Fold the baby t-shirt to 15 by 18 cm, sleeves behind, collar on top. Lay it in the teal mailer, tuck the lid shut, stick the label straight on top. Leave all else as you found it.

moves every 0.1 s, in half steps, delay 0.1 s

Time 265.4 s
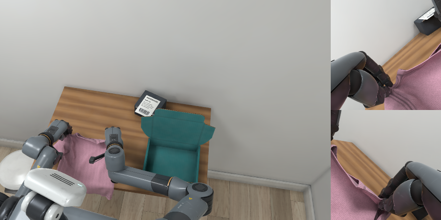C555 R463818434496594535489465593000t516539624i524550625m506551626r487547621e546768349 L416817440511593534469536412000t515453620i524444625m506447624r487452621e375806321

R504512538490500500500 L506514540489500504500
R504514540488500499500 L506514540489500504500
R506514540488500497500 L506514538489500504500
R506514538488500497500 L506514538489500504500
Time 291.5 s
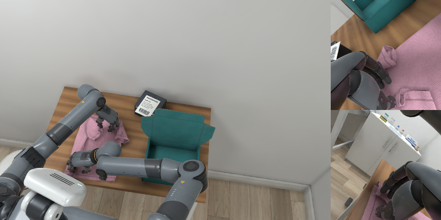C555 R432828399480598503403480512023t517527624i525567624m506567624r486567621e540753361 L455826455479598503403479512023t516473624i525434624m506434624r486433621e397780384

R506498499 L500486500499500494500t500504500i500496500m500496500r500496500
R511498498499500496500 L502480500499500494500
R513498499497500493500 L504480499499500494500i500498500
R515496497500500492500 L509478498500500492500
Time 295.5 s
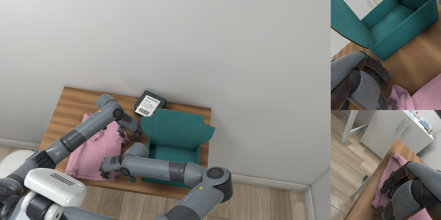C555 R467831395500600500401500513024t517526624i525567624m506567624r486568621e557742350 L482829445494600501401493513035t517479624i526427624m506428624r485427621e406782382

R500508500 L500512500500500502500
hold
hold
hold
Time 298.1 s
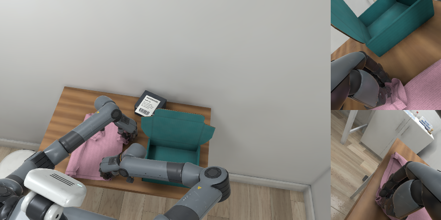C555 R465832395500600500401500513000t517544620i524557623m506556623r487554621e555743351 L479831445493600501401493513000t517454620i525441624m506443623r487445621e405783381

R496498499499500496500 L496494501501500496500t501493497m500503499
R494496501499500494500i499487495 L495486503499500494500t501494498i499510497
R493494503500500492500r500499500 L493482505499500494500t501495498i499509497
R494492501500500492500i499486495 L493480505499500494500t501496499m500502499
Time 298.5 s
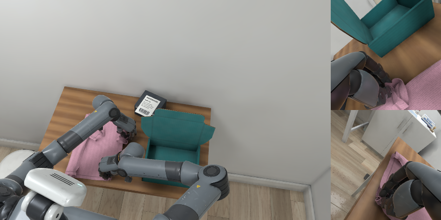C555 R464832396503600500401503513000t516544620i524557624m506556623r487554621e555743352 L478829445496600500401496513000t517455620i525441625m506444624r487446621e403784381

R494490501499500494500 L491480504500500492500t501496499i499508497
R494490501499500494500 L491482504500500492500t501497499
R494492501499500494500t504518492m500494498 L493484503497500493500i499507498
R496496499499500496500 L496490501t500498500
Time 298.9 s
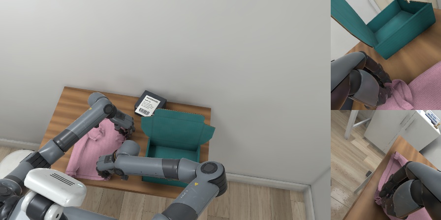C555 R463830396509600499401509513000t516546620i524557624m506556623r487553621e552741355 L476825446502600500401502513000t517455620i525441625m506444624r487446621e401784381

R498498500498500498500i499486494e494488507 L498496502500500498500m500501500
Rt504518491m500493497r500499500e495494505 Lr500501500
Lm500502500
Lt501499500
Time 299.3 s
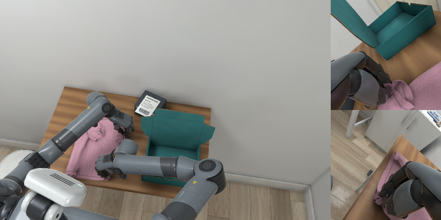C555 R463829396510599498401511513000t515546620i524557624m506556624r487553621e551740356 L476824447503600500401503513000t517456621i525441625m506444624r487447621e400784381

Li500505499r500501500
Rt505518492 Lt501500500m500501500
Lt500501500i500504499r500501500
L500498500t500502501i500503499
R498498500500500498500i499485494m500492497r500499500 L496492501t500502501i500502499
R494496501501500496500 L491484504498500498500t500502501m500499500
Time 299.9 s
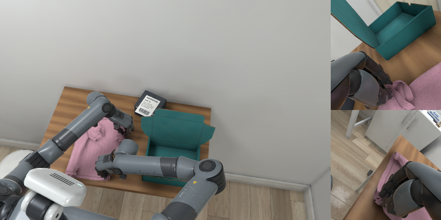C555 R463829396511599498401511513000t515547620i524557624m506557624r487552621e551740356 L476824447503600500401503513000t517460623i524443624m506445624r487448621e400784381

R492496500499500494500t505518491 L487480505499500496500r500501500
R490494500499500494500i499484494 L484478507499500494500t500501500
R490494500499500494500t505519491 L480476506499500494500
R489494502499500494500m500492496 L480476506499500494500i500500501
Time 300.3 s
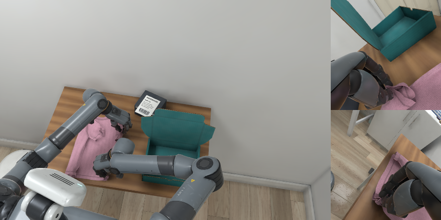C555 R461828396516599498402516513000t515547621i524556625m506556624r487551621e549739358 L473819448508600499401508513000t517461623i524444624m506444624r487449621e398783381

R487492501500500492500i499485493m500491496r500499500 L478478507499500494500
R485492501500500492500 L474480509497500493500
R485494501498500491500 L472484508498500491500
R487496501498500491500 L472490508500500490500i500500499
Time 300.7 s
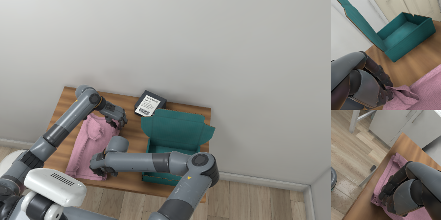C555 R459827396521598497403521513000t516549620i524552623m506557625r487551621e546738360 L468815450512599498402512513001t517461623i524444625m506444624r487449621e395783381

R487496501500500492500 L470494508500500490500
R485496501500500492500 L467496509498500489500
R485498501500500492500 L465498509496500489500
R485500501498500489500 L463500508497500487500
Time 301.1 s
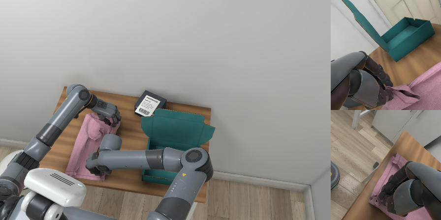C555 R456826397527596496405527512000t515549620i524553623m506557625r487550621e541737363 L462813452520598498403521512001t517461623i524444624m506444624r487449621e391784380

R485500501498500489500 L461500508499500487500
R485500501500500492500 L461500508499500487500t500499500
R487500501500500492500 L466500507499500487500
R487500501500500492500 L468500507499500487500
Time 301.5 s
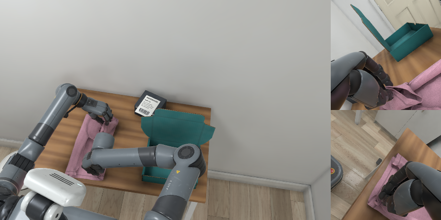C555 R453826397535594495407535512000t515549620i524553623m506557625r487550621e534736367 L453813454531595496406532512001t517461623i524444624m506444624r487449621e387785379

R489502502500500492500 L470504508499500487500
R488502499499500494500 L472508506498500489500
R490502500499500494500 L477512503498500491500t500501500
R489502502499500494500 L479516504498500491500
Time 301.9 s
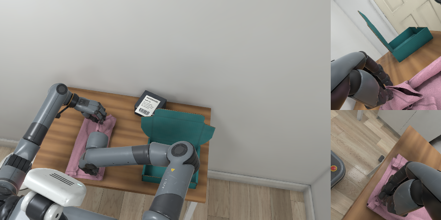C555 R450827397540591495409540512000t515549620i524553623m506557625r487550621e529736369 L447815455539592495409539512001t517461623i524443624m506444624r487449621e385785378

R491502502499500494500 L481518504500500492500
R492502500499500494500e478494507 L481518504500500492500
R492502500499500496500 L483516502500500492500t500502500r499494500
R492502498498500498500 L487514501499500494500
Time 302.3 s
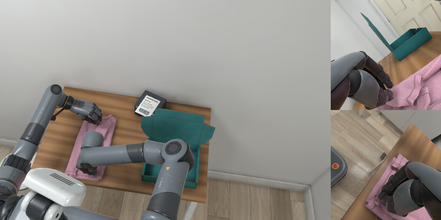C555 R449827398544590494411544512000t515549620i524553623m506557625r487550621e526736370 L443818456545589494411545511001t517462623i524444624m506444624r487449621e384785378

R496500499500500498500 L494510501
hold
R500500500
hold
Lt500503500i500497500m500496500r500496500
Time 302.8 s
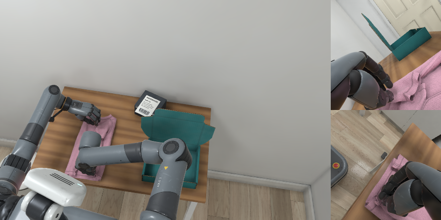C555 R448827398545589494412545511000t515549620i524553623m506557625r487550621e524736371 L442820456546588494412547511003t516463623i524444624m506444624r487443621e384784378

L507498495501500506500t500509500i501491500m500491500r499492500
L514498491501500513500t500514500i501486500m500486500r499490500
L519498488502500519500t500513500i501487500m500487500r499492500
L521498486504500521500r499491500
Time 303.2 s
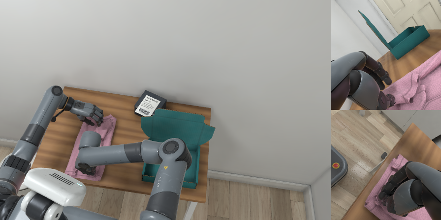C555 R448827398545589494412545511000t515549620i524553623m506557625r487550621e524736371 L444820454538592495409539512028t516475623i526431624m506431624r486434621e384786377

L521498486504500521500
L521500486501500523500
L523500487501500523500
L523500487503500523500
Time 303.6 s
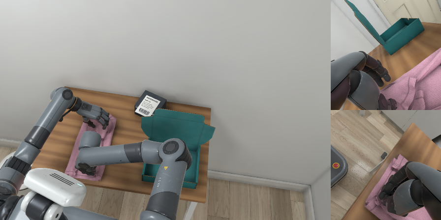C555 R448827398545589494412545511000t515549620i524553623m506557625r487550621e524736371 L449820451522598497403522512035t516479623i526428624m506427624r485428621e385786377

L519500486504500521500
L517502487504500519500
L514502491502500517500
L510502494501500516500
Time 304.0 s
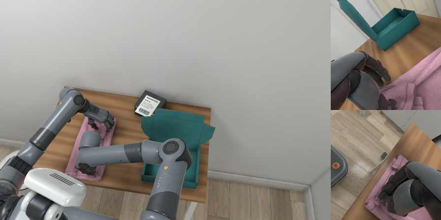C555 R448827398545589494412545511000t515549620i524553623m506557625r487550621e524736371 L452821449508600499401508512035t516479623i526428624m506427624r485427621e385786377

L507506495501500515500
L505512495501500513500
L505514495502500511500
L505516495502500509500
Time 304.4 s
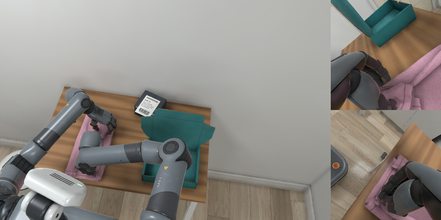C555 R448827398545589494412545511000t515549620i524553623m506557625r487550621e524736371 L453822448497600500401497512035t516479623i526428624m506427624r485427621e387785378

L503518497501502506500
L500520498501500506500
L502516498501500504500
L502514498
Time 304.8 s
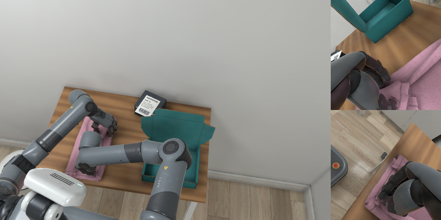C555 R448827398545589494412545511000t515549620i524553623m506557625r487550621e524736371 L453826448492600501401492512035t516479623i526428624m506427624r485427621e388785378

L500508500500500502500
hold
hold
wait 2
L496502499t500496500i500503500m500504500r500505500
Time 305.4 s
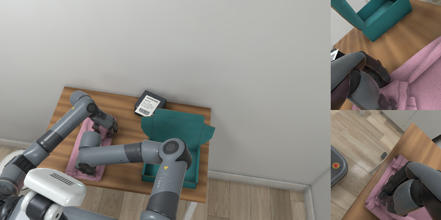C555 R448827398545589494412545511000t515549620i524553623m506557625r487550621e524736371 L453828447491600501401491513035t516479623i526428624m506427624r485427621e388785378

L494504501
L494502501t500496500i500503500m500504500r500505500
Lt500496500i500503500m500503500
Lt500501500i500499500m500499500r500503500
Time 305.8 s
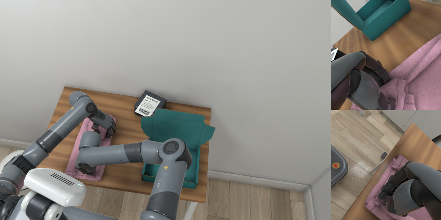C555 R448827398545589494412545511000t515549620i524553623m506557625r487550621e524736371 L452828448491600501401491513027t516475623i526431624m506432624r486433621e388786378

Lt501491498i500504499m500502499r500503500
Lt502481495i499510498m500505499r500503500
L498500502t503474491i499514496m500508497
L494500501t502480493i499512497m500507498r500502500
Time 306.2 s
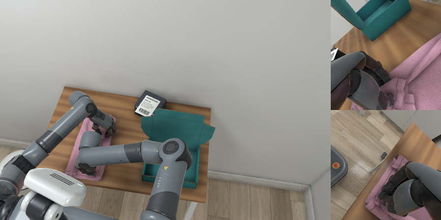C555 R448827398545589494412545511000t515549620i524553623m506557625r487550621e524736371 L452828448491600501401491513010t518463620i525438623m506435623r486436621e388786378

Lt501488496i499508498m500506499r500503500
L498500500i499508498m500505500r500504500
Lt502489495i499510497m500506499r500504500
Lt502489496r500504500
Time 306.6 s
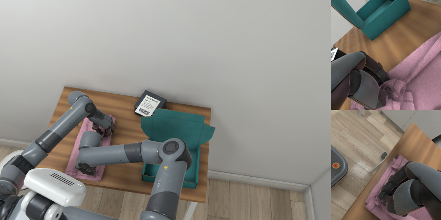C555 R448827398545589494412545511000t515549620i524553623m506557625r487550621e524736371 L451828448491600501401491513000t518456619i525440623m506440623r486440621e387786378

Li499511497m500505499r500503500
L498500500t502487494i499512496m500506498r500503500
L494500501t502486494i499513496
Lt502485493i499513495m500507497r500502500
